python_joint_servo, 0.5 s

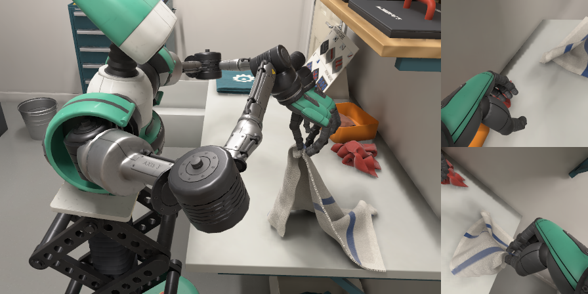R joints 111 45 -79 118 73 -91 69, 481 -85 1081, -1 0 -100, 100 4 -1, 1, tips 17 32 124, 21 49 125, 3 47 125, -13 47 122, -28 49 109. L joints 75 55 -58 102 65 -70 22, 582 207 963, 1 1 -100, -94 34 -1, 45, tips 15 -16 124, 21 -77 125, 4 -77 125, -12 -77 121, -28 -80 109. Torso joints 221. Base. Camera 291 -841 1520, -1 86 -51, 100 2 2
right.servo_j([1.942, 0.783, -1.375, 2.057, 1.272, -1.589, 1.210])
right.gripper.move(0.001)
right.move_thumb(0.017, 0.032, 0.124)
right.move_index(0.021, 0.049, 0.125)
right.move_middle(0.003, 0.047, 0.125)
right.move_ring(-0.013, 0.047, 0.122)
right.move_little(-0.028, 0.049, 0.109)
left.servo_j([1.318, 0.966, -1.010, 1.786, 1.141, -1.227, 0.390])
left.gripper.move(0.045)
left.move_thumb(0.015, -0.016, 0.124)
left.move_index(0.021, -0.077, 0.125)
left.move_middle(0.004, -0.077, 0.125)
left.move_ring(-0.012, -0.077, 0.121)
left.move_little(-0.028, -0.080, 0.109)
torso.move(0.221)
base.move(0.000, 0.000, 0.000)

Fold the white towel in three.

right.servo_j([2.041, 0.534, -1.337, 1.911, 1.347, -1.676, 1.268])
right.gripper.move(0.000)
right.move_thumb(0.021, 0.076, 0.100)
right.move_index(0.017, 0.023, 0.111)
right.move_middle(0.005, 0.035, 0.119)
right.move_ring(-0.013, 0.048, 0.122)
right.move_little(-0.028, 0.050, 0.109)
left.servo_j([1.319, 0.964, -1.010, 1.787, 1.140, -1.229, 0.392])
left.gripper.move(0.046)
left.move_thumb(0.015, -0.017, 0.125)
left.move_index(0.021, -0.078, 0.125)
left.move_middle(0.004, -0.078, 0.125)
left.move_little(-0.027, -0.080, 0.109)
